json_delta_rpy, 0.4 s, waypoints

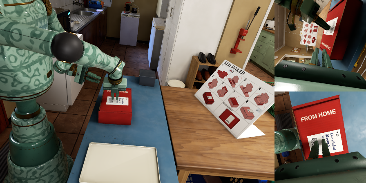R 483 -29 95, 2 30 -95, 100 2 3, 12. L 378 67 136, 96 -16 -24, -25 0 -97, 13. Base. Camera 522 -878 628, 8 86 -50, 99 -2 12

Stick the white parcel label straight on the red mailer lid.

{"right": {"position": {"x": -25.2, "y": -0.9, "z": -9.7}, "rotation": {"roll": 0.0, "pitch": 0.1, "yaw": 0.1}}, "left": {"position": {"x": -0.5, "y": 0.0, "z": 0.2}, "rotation": {"roll": 0.0, "pitch": -0.1, "yaw": 0.0}}, "base": {"forward": -0.1, "left": 0.0, "turn_left": 0.0}}
